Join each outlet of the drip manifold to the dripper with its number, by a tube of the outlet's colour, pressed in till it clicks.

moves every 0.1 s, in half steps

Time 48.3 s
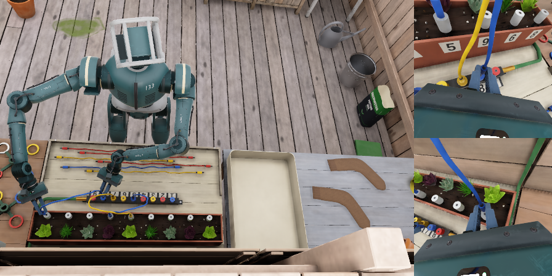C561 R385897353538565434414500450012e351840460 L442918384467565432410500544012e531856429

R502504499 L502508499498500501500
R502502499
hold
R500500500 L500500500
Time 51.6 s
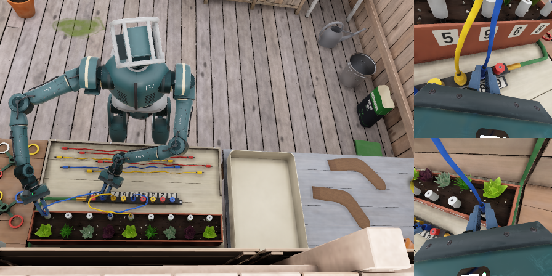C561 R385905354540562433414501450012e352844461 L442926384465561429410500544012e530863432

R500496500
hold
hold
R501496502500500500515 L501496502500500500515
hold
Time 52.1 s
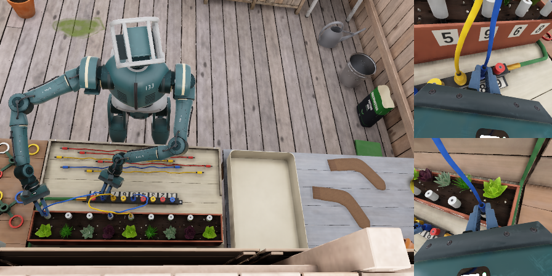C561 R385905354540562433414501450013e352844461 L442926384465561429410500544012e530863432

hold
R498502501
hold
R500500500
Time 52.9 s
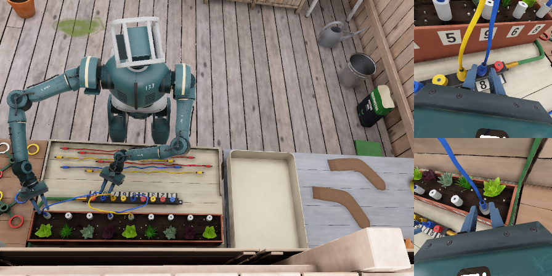C561 R383900357540562433414501450027e349841465 L444922388465561429410500544027e533861431

R485414539 L525458551e531478492
R494402538 L527458550501500497500e532478494
R498412551502496506500 L529460549504504494500e532474494
R499438578506494511500 L533460548507506489500e531464492
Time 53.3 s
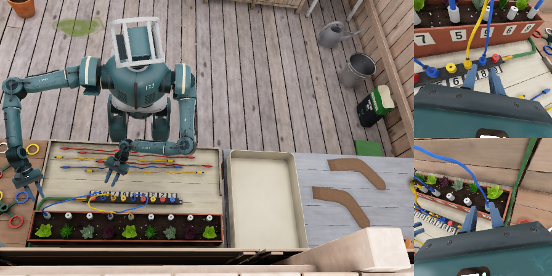C561 R381881366539563433414499449027e344834476 L450913399465562430411500545027e540856430

R496472602510490516500 L538466544509508484500e527458491
R497498611513488519500 L541474541512512479500
R501518603515484525500 L544484538517516475500
R504528587516482528500 L548494537518516471500
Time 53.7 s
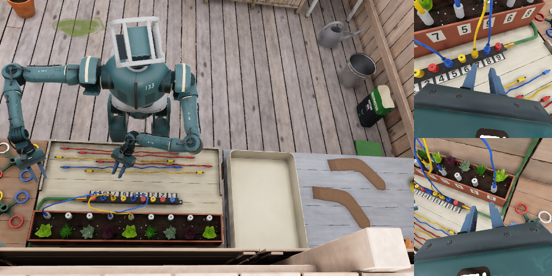C561 R380879388534573442419492442027e341833492 L458907408469573439415508553027e547847428

R505534572519482532500 L550502536520516470500
R504536564519482532500 L552506535520518470500e516456499
R504536558518482530500 L551506533520518470500
R505536553518482530500 L549508534519518468500
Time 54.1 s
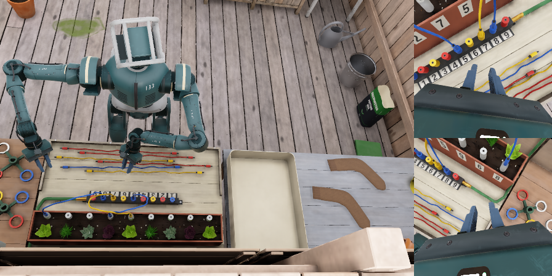C561 R381885401524585454429483432027e341833497 L468908414478584451425517563027e551838428

R505536547519482532500 L549510532519516468500
R506538544519482532500 L551512532521516468500
R506538544518482530500 L551512532521516470500
R506536542516482530500 L549512532520518470500
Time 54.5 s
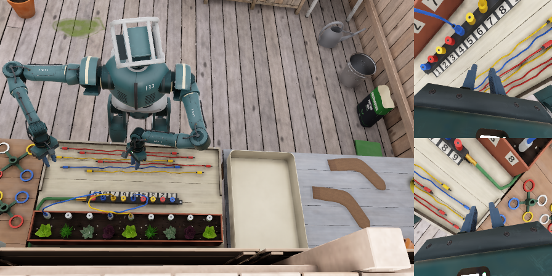C561 R382893412507595470445478420027e341833494 L480910422495595468440523576027e552833428

R507536540517482532500 L549514532520518470500
R507538540519484532500 L549514532520518470500e491484499
R506538538518484530500 L549514532519516468500
R504538539516482530500 L549514532519516468500
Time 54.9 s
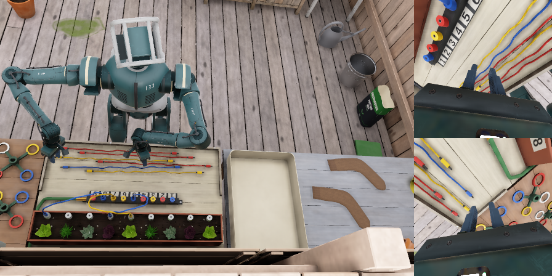C561 R383900420490598480458478412027e342834487 L489913428510597480454523586027e551830428

R504538539516482530500 L550514530520518470500
R504538539519482532500 L550514530520518470500
R504540539519484532500e516512442 L548516530520518470500
R504540537516484530500 L548518530519516468500
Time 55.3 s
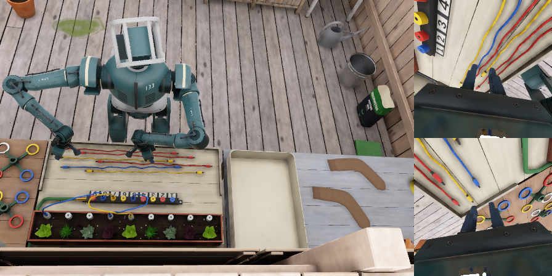C561 R384908428470595490476482405027e344837477 L499916435530595491470519594027e549831427

R503540535516482530500 L550520530519516468500
R502544537519482532500 L550522530520518470500
R500544532518484530500 L547526527518518473500
R496546527515486527500 L541530522516516473500
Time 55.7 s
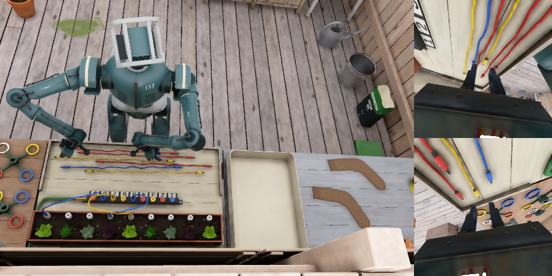C561 R385918436448585497493492401027e349842465 L511921442552586499488508599027e545834427

R492546520511488521500 L533534516513512477500e470524498
R489544512510490518500 L524536509511510482500
R489536504508492512500 L516534503507506489500
R492526501504496507500 L511526501504504492500
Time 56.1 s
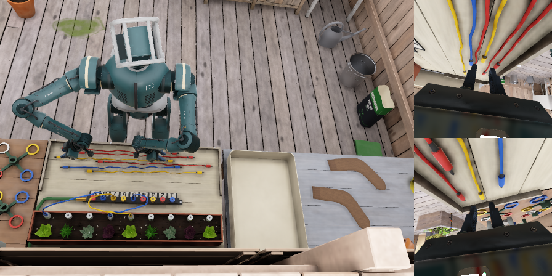C561 R383927439437578499501499400027e354848459 L516928444563578501496501600027e540840426

R496514499501498504500 L506514500
R498508501 L502506499
hold
hold
